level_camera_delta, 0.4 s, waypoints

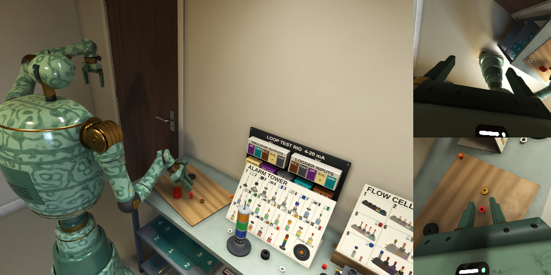R -47 840 1047, 66 75 -10, -14 -1 -99, 32. L -650 436 1467, 0 100 0, 92 0 -40, 110. Base. Camera 943, 2 46 89, 100 -4 0

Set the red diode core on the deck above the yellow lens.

R497521510500498500500 L500500500
